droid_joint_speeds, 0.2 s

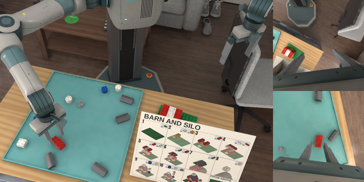R joints 101 58 -112 82 -82 78 -13, 641 -491 69, -1 1 -100, 57 -82 -1, 46. L joints 114 55 -93 106 108 -102 61, 549 329 288, 0 0 -100, -15 99 0, 128. Torso joints 615. Base. Camera 1213 -349 1064, -58 20 -79, 26 96 6

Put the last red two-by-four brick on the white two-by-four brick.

[-0.05, -0.01, 0.00, -0.01, -0.02, -0.04, 0.00, 0.64, 0.00, 0.00, 0.00, 0.00, 0.00, 0.00, 0.00, 0.00, 0.000, 0.000, 0.000, 0.00]
